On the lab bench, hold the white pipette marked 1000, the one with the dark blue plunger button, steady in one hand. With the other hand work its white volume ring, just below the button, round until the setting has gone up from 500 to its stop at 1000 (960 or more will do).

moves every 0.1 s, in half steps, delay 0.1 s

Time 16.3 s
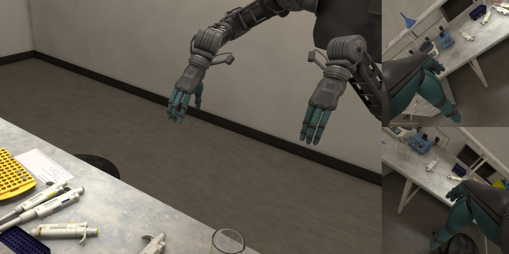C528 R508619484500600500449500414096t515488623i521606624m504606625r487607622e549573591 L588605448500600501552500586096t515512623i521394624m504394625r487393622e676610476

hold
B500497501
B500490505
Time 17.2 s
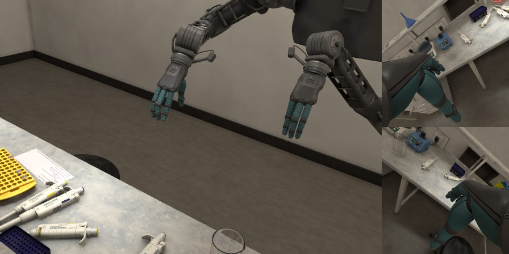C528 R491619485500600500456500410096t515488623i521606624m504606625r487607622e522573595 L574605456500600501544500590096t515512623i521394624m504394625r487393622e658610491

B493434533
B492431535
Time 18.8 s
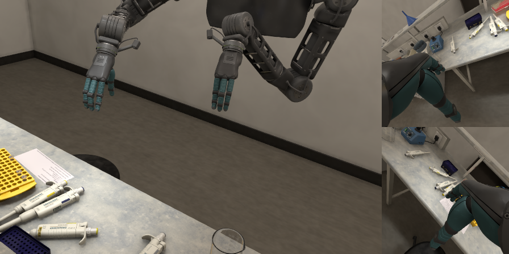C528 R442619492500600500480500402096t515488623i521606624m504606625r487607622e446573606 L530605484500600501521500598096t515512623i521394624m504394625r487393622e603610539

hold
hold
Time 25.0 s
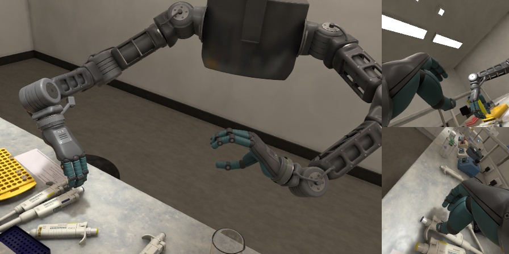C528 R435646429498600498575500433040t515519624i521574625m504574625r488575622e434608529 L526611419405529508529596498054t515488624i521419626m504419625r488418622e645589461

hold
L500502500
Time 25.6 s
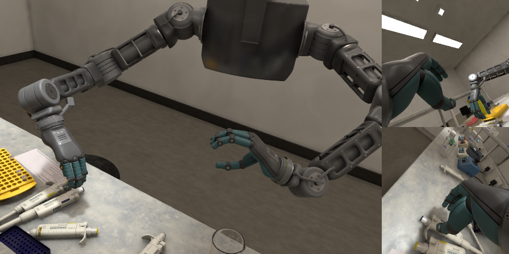C528 R433647427498600498575500433040t515519624i521574625m504574625r488575622e435608527 L526611419405529508529596498054t515488624i521419626m504419625r488418622e645589461

R465532463
R467540467500502500500
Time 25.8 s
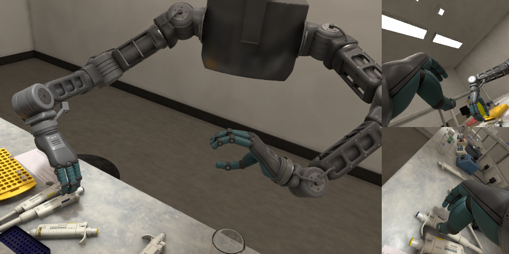C528 R430650423499600498574499433040t515519624i521574625m504574625r488575622e437607522 L526611419405529508529596498054t515488624i521419626m504419625r488418622e645589461

R478548479
R489550491
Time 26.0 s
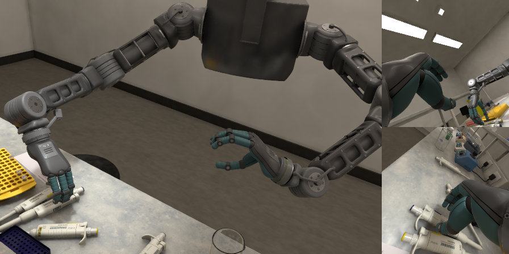C528 R427655421499600498574500432040t515519624i521574625m504574625r488575622e439607518 L526611418405529508529596497054t515488624i521419626m504419625r488418622e645589461

R497542497
R498526499
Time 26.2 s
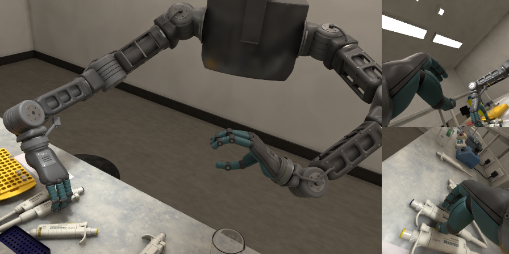C528 R427659421499600498574500432040t515519624i521574625m504574625r488575622e440607517 L526611419405529508529596498054t515488624i521419626m504419625r488418622e645589461

R500512500
hold
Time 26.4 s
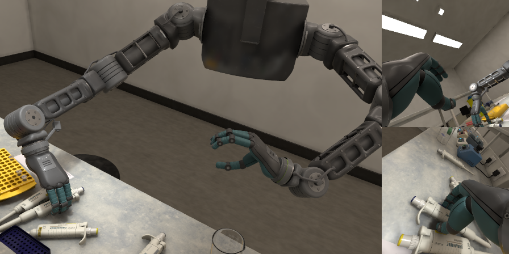C528 R427661421499600498574500432040t515519624i521574625m504574625r488575622e441608517 L526611419405529508529596498054t515488624i521419626m504419625r488418622e645589461

R500500500
hold
R498500499t500511500i500489500m500489500r500488500 L496500499
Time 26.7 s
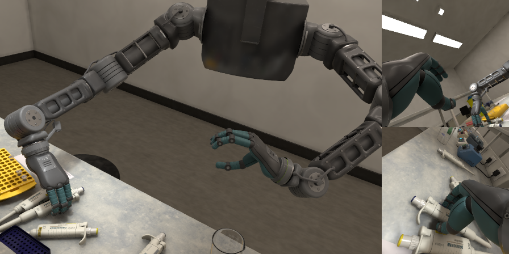C528 R427661421499600498574500432040t515519624i521574625m504574625r488575622e441608517 L526611419405529508529596498054t515488624i521419626m504419625r488418622e645589461

R497502500t501509499i500496500m500498500r500494500 L488500495
R497502503t502520495i500490498m500495498r500495500 L484500494
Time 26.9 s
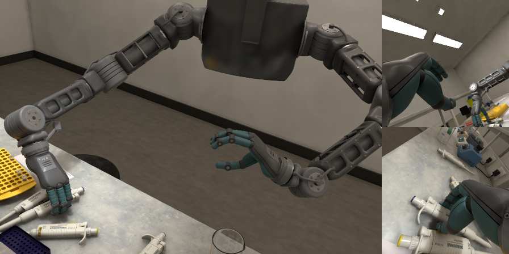C528 R427661421499600498574500432031t515523625i521569626m504569626r487569622e441608517 L526611418405529508529596497054t515488624i521419626m504419625r488418622e644589460

R497502503t503531489i499486495m500493496r500495498 L480502496
Rt503531488i499483494m500490496 L480504499
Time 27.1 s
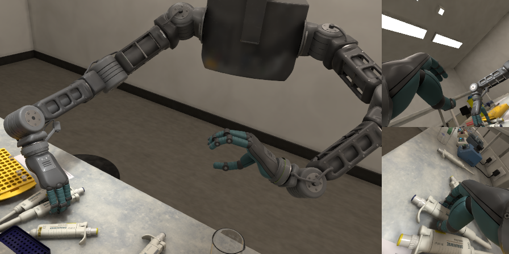C528 R426661421499600498574500432029t516526624i521570625m504570625r487569622e441608517 L524611418405529508529596497054t515488624i521419626m504419625r488418622e642589460

Rt502531488i499480494m500489497r501494498 L480504499
L480504499
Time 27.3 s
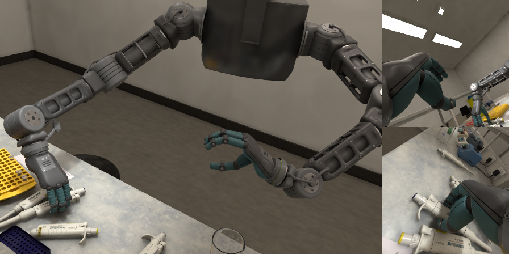C528 R426661421499600498574500432028t517527624i520570625m504569625r487568622e441608517 L522612418405529508529596498054t515488624i521419626m504419625r488418622e641590460

Rt501530488 L482506500
Rt500531488 L482506500
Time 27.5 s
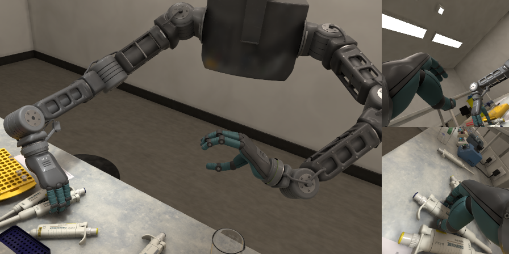C528 R426661421499600498574500432028t517527624i520570625m503569625r488568621e441608517 L519612418405529508529596498054t515488624i521419626m504419625r488418622e639590459

L480506502
R502492501 L480504502
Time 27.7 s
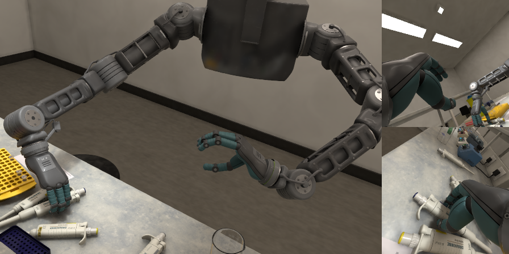C528 R426661421499600498574500432028t517527624i520570625m503569625r488568621e441608517 L517613418405529508529596498054t515488624i521419626m504419625r488418622e637591459

R503476503 L482506500
R505452507 L482506500
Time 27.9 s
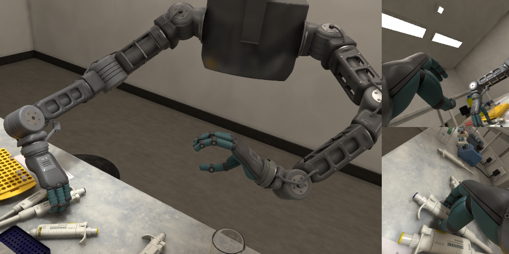C528 R427660421499600498574500432028t517527624i520570625m503569625r488568621e440608518 L516613418405529508529596497054t515488624i521419626m504419625r488418622e635592459

R505430509 L480506502
R515416510500504500500 L480506502
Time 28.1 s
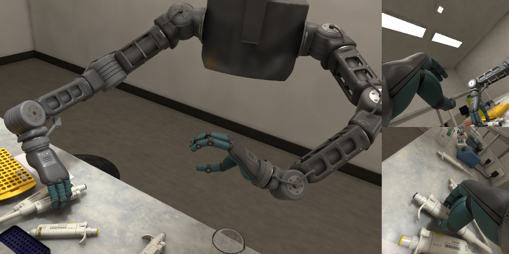C528 R427655422498600498574500432028t517527624i520570625m503569625r488568621e438607520 L514614418405529508529596497054t515488624i521419626m504419625r488418622e634592459

R530408507501512496500t499531488m501490497r500496499 L480506502
R549422504504522493500e481492526 L482506500
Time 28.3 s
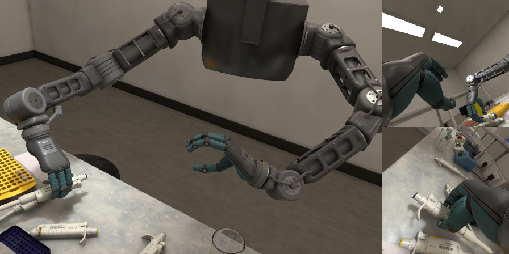C528 R429645423498600498572500431028t517527624i520570625m503569625r488568621e436606523 L511615418405529508529596498054t515488624i521419626m504419625r488418622e632593458

R561448499503530490500 L482506500
R569470492505534488500 L480506502
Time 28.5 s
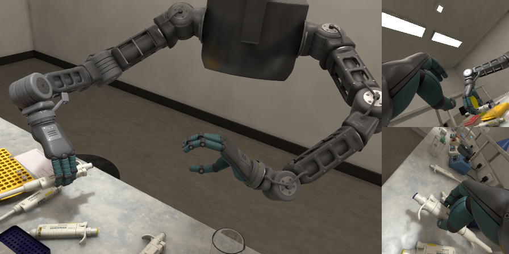C528 R435637423501600499566499425028t516527624i520570625m504569625r487568622e434606525 L509615418405529508529596498054t515488624i521419626m504419625r488418622e630593458

R570480494505536488500 L483506502
R572478492505536488500 L486504501
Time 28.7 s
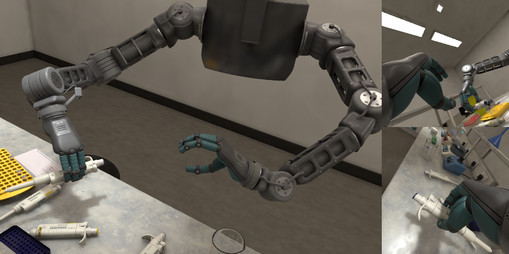C528 R442635422505600500555497417028t516527624i520570625m504569625r487568622e434607527 L507616419405529508529596498054t515488624i521419626m504419625r488418622e628594458

R569480492503536487500
R569480492503536487500t499531488i501481494r501495499
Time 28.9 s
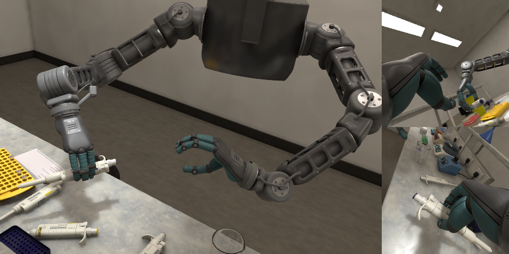C528 R450633421509600501544497410028t516527624i520570625m504569625r487568622e435609528 L506616419405529508529596498054t515488624i521419626m504419625r488418622e627594458

R569480492505536488500
R569478492506536487500
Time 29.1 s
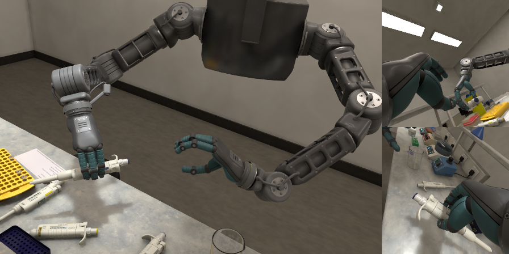C528 R457631421514599501532496405028t515527624i521570625m504569625r487569622e436610528 L506616419405529508529596498054t515488624i521419626m504419625r488418622e627594458

R569478492505536488500
R566480493505536488500
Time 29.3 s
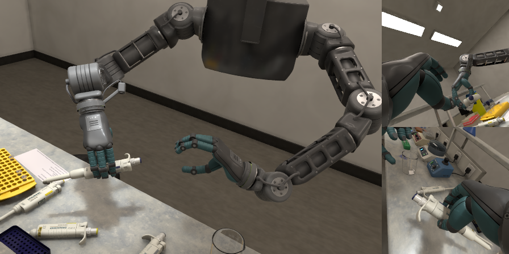C528 R464629420518598500519497402028t515527624i522569625m504569625r488569622e437612527 L506616419405529508529596497054t515488624i521419626m504419625r488418622e627594458

R563482493505534488500
R556484495503528490500
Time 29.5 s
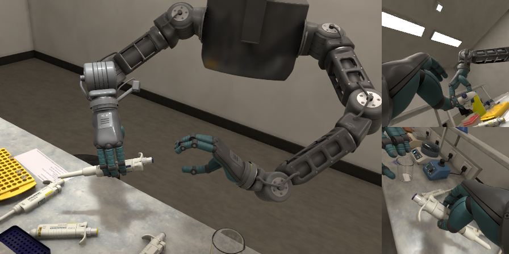C528 R471627419522598499506498400028t515527624i522569625m504569625r488569622e439613525 L506616419405529508529596498054t515488624i521419626m504419625r488418622e627594458

R545486496501522493500
R528490497501514496500
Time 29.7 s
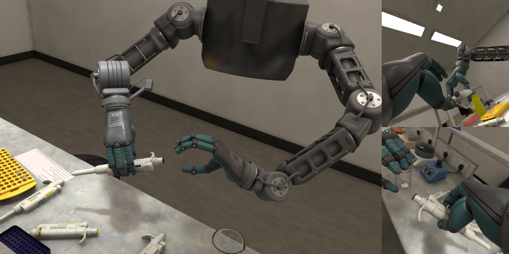C528 R477625419525597498497499400028t515527624i522569625m504569625r488569622e441614523 L506616419405529508529596497054t515488624i521419626m504419625r488418622e627594458

hold
R503498500501502498500
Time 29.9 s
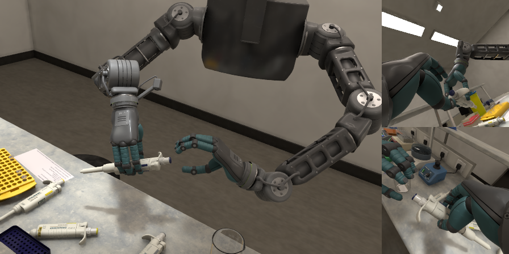C528 R480624418527596497492499400028t515527624i522569625m504569625r488569622e442614523 L506616419405529508529596498054t515488624i521419626m504419625r488418622e627594458

hold
hold
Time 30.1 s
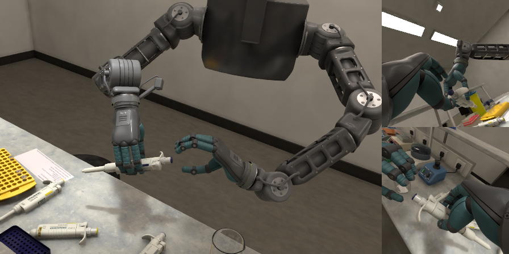C528 R480624418527596498492500400028t515527624i522569625m504569625r488569622e442614522 L506616419405529508529596498054t515488624i521419626m504419625r488418622e627594458

L484508500501502498500t500495500i500505500m500505500r500505500
L466514500
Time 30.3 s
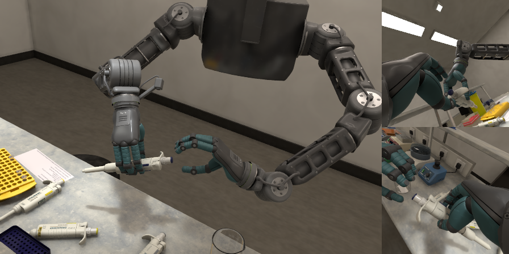C528 R480624418527596498492500400028t515527624i522569625m504569625r488569622e442614522 L506616419405529508529596498053t515487624i521419626m504419625r488418622e626594458

L460516501500504497500t500495500i500505500m500505500r500505500
L466514500t500496500i500504500m500504500r500504500
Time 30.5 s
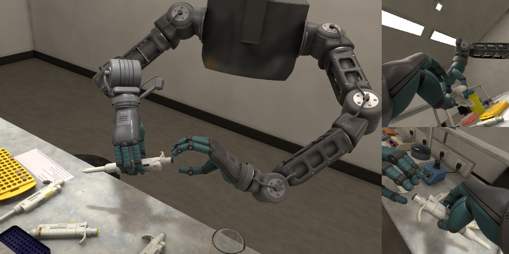C528 R480624418527596498492500400028t515527624i522569625m504569625r488569622e442614522 L502618419405530509530595498045t515484624i521423626m504423625r488423622e621595458

L477510499500502497500t500497500m500501500
L487506500500502497500t501487498i500508499m500504499
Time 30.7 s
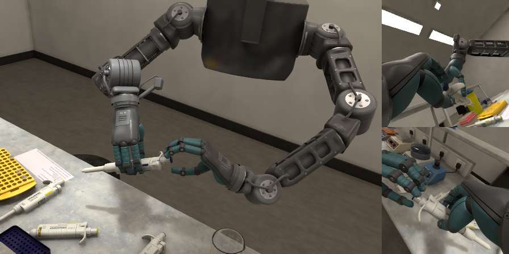C528 R480624418527596498492500400028t515527624i522569625m504569625r488569622e442614522 L499620419405531510530595497041t515481624i521425626m504426625r488425622e618596458

L493502499t500496500i500503500m500502500
Lt500502500i500499500m500501500
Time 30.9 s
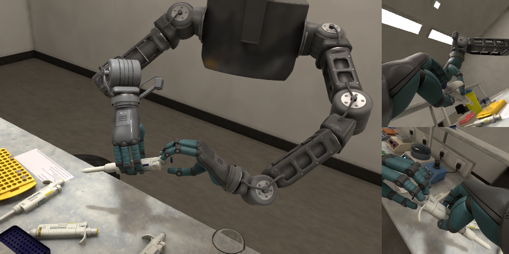C528 R480624418527596498492500400028t515527624i522569625m504569625r488569622e442614522 L498620419406532511531595497031t516475624i521430625m504427625r488426622e617596458

L500500500m500499500
Lm500499500
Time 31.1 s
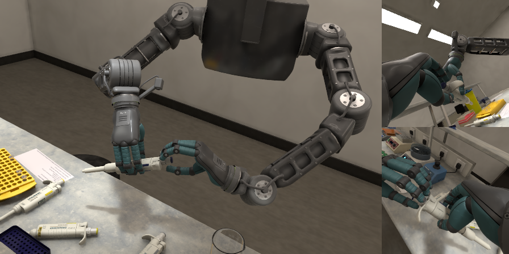C528 R480624418527596498492500400028t515527624i522569625m504569625r488569622e442614522 L497620419406532511531595496035t515477624i521428625m504428625r488426622e617596458

hold
hold
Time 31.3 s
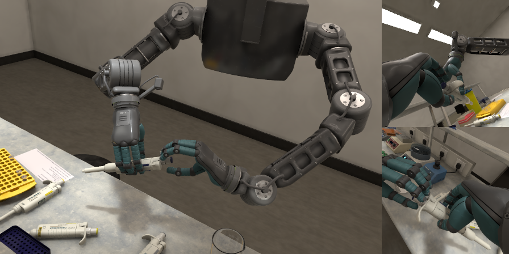C528 R480624418527596498492500400028t515527624i522569625m504569625r488569622e442614522 L497620419406532511531595497038t515479624i521427625m504427625r488426622e617596458

L497500500t500489500i500512500m500511500r500512500
L494502501
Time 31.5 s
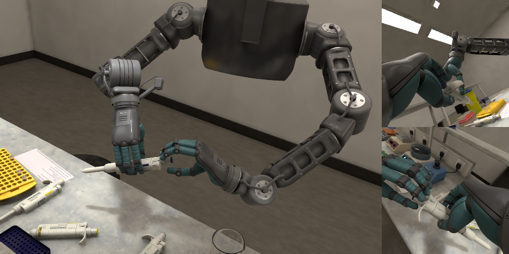C528 R480624418527596498492500400028t515527624i522569625m504569625r488569622e442614522 L497620419406532511531595496032t515477624i521430626m504430625r488429622e617596458

Lt500489500i500513500m500512500r500513500
Lt500492500m500505500r500506500
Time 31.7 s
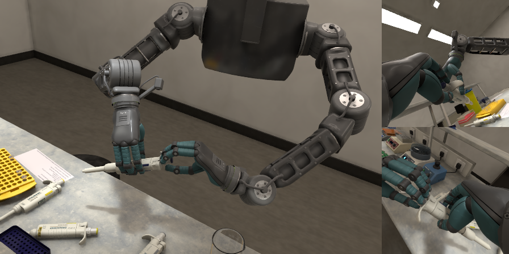C528 R480624418527596498492500400028t515527624i522569625m504569625r488569622e442614522 L497620419406532511531595496016t515469624i521438626m504438625r488438622e616596459

Lt500498500i500501499m500504500r500504500
Lt500498499i500505498m500501499r500506500
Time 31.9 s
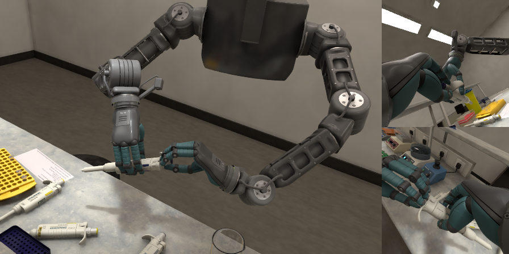C528 R480624418527596498492500400028t515527624i522569625m504569625r488569622e442614522 L497620419406532511531595497013t515467625i521440626m504440626r488441622e616596459

Lt501489496i499511497m500504498
Lt502480492i499515495m500506497
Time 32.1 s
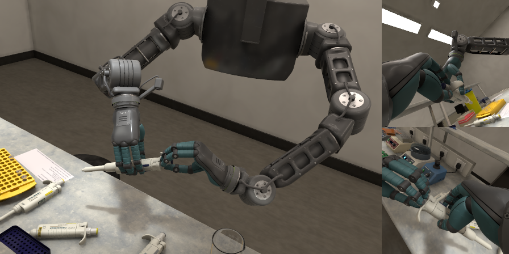C528 R480624418527596498492500400028t515527624i522570625m504569625r488569622e442614522 L497620419406532511531595497011t515467624i521441626m504440625r487445622e616596459

Lt501485494i499511496m500505498
Rr500493498 Lt501484495i499512496m500506498r500502500
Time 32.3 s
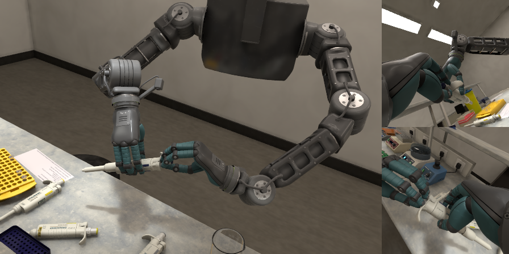C528 R480624418527596498492500400028t515527624i522570625m504569625r488569622e442614522 L497620419406531511531595497010t516466623i521442626m504441625r488446622e616596459

Li499513496
Lt501483494m501506498
L500500500503500500500t501484494
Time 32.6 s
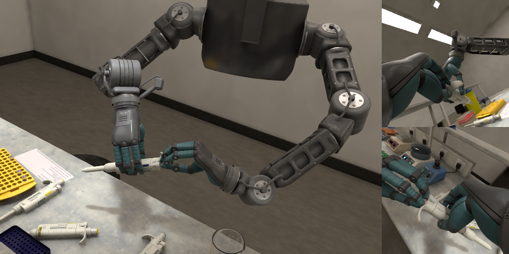C528 R480624418527596498492500400028t515527624i522570625m504569625r487569622e442614522 L497620419406531511531595497009t515466624i521442626m503441625r488448622e616596459

L500500500515496497500t501485495i499512496m501505498
L500500500532490496500t501487496i499511496
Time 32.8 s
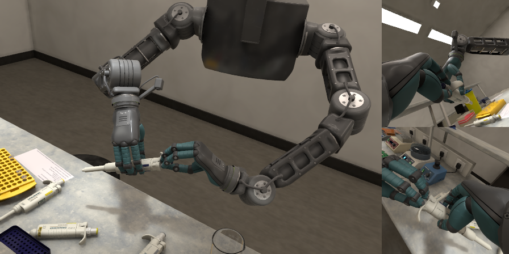C528 R480624418527596498492500400028t515527624i522569625m504569625r487569622e442614523 L497620419406531511531595498009t515466624i521442626m504441625r488448622e617596459

L500500500554482495500t501488496i499510496m500505498e541508503
R500498500 L501500498572474492500t503488496i499509496
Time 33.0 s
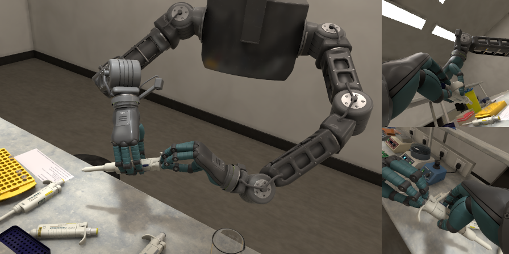C528 R480624418527596498492500400028t515527624i522570625m504569625r487569622e442614522 L497620419406531511533594513010t514466624i521443626m504441625r488448622e621597459

L500498497586470491500t503488496i499508497m500504498
L501500498590470489500
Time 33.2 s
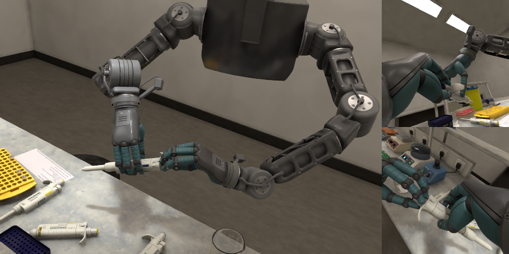C528 R480624418527596498492500400028t515527624i522570625m504569625r487569622e442614522 L497620419406531511533585542010t514467624i521443625m504441625r488448622e627600461

L502500501566478493500t504485495i499510497m501505498
L502502501535488495500t504482494i499512496m501506498
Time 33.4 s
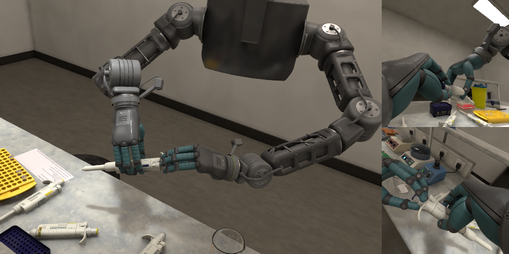C528 R480624418527596498492500400028t515526624i522570625m504569625r487569622e442614522 L497620419406531511530566569010t514467624i521442626m504441625r488448622e631607464

L500502497518492497500e502536523
L498500499515494497500t504483494
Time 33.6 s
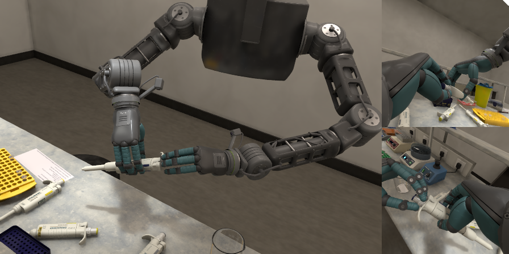C528 R480624418527596498492500400028t515526624i522570625m504569625r487569622e442614522 L497620419406531511528558576010t514466624i521442626m504441626r488448622e631611467

L489496507517496498500t504484495i499511496m500506497
L493498505517496498500t504486495i499510496
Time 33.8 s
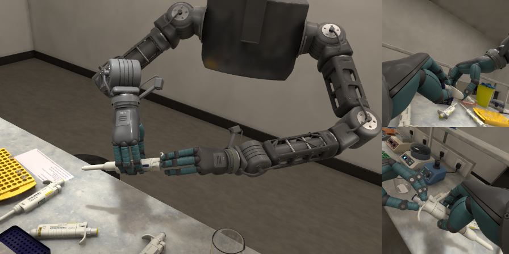C528 R480624418527596498492500400028t515526624i522569625m504569625r487569622e442614522 L497620419406531511527554580010t514466624i521442626m504441626r488448622e630617471

L502502501515494497500e451600587
L505506497515492497500m500505498e453574575
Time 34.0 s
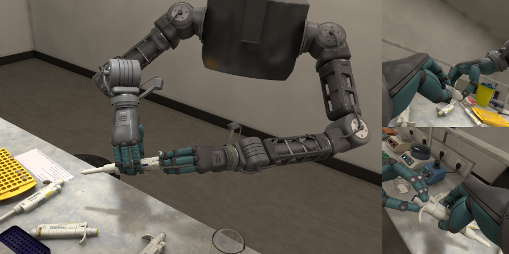C528 R480624418527596498492500400028t514526624i522569625m504569625r487569622e442614522 L496619419406531512526548583010t514467624i521443626m504441625r488448622e625628480

L505504494517492498500t504485495e458548556
L502502494517494498500t504484495i500511496e464532543
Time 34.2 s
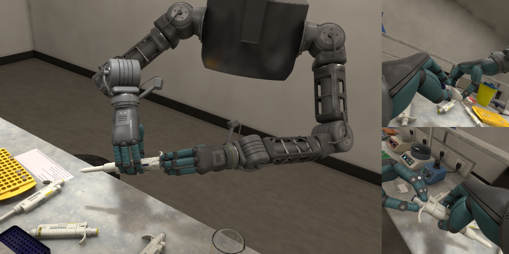C528 R480624418527596498492500400028t514526624i522569625m504569625r487569622e442614522 L496620419406531511525543587010t515467624i521443626m504441625r488448622e621633486

L500502497517494498500t504483494
L501500498517494498500
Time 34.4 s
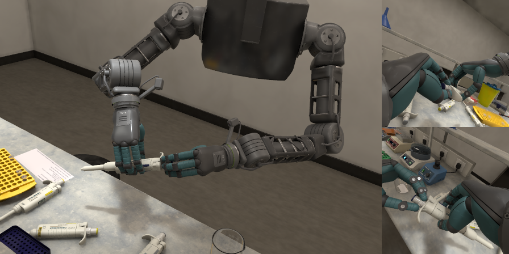C528 R480624418527596498492500400028t514526624i522569625m504569625r487569622e442614522 L497620419406531511523538590010t515466624i521443626m504441625r488448622e617636490

L500500500531488497500
L500500497558480493500e428524552
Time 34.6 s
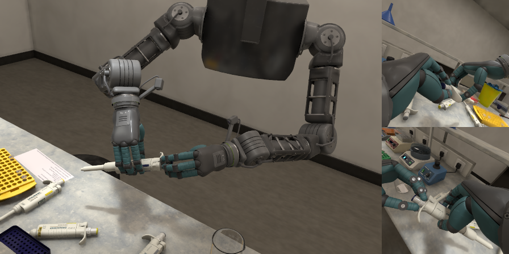C528 R480624418527596498492500400028t515526624i522569625m504569625r487569622e442614522 L497620419406531511521531593009t515466624i522443626m504441625r488448622e613638494

L500502497580472491500t504485495e438506527
L500500497590468489500e467484480
